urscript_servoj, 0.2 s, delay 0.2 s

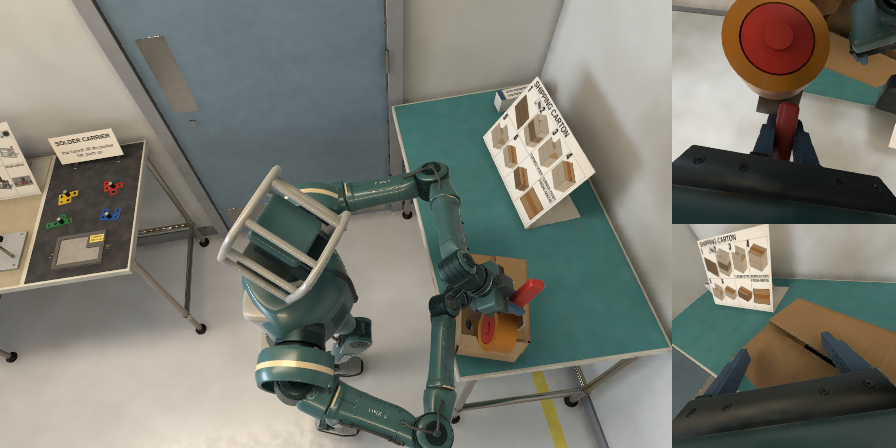R joints 74 19 -88 105 -152 48 60, 504 120 217, 59 63 -50, 72 -70 -4, 99. L joints 97 12 -75 96 -126 94 -100, 539 -30 388, 71 -9 -69, 2 99 -10, 22. Torso joints 448. Base. Camera 276 -472 1468, -14 51 -85, 99 8 -11
servoj([1.2950, 0.3266, -1.5358, 1.8254, -2.6454, 0.8342, 1.0415]) # right
rq_move(25) # right
servoj([1.6958, 0.2097, -1.3004, 1.6822, -2.1994, 1.6350, -1.7531]) # left
rq_move(204) # left
set_torso([0.448])
set_base([0.000, 0.000, 0.0000])

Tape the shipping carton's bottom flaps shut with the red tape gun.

servoj([1.2089, 0.3732, -1.5034, 2.0517, -2.7098, 1.0314, 1.2458]) # right
servoj([1.6026, 0.4743, -1.2154, 1.8693, -2.1721, 1.5243, -1.7538]) # left
rq_move(254) # left
set_base([0.000, 0.000, 0.0002])
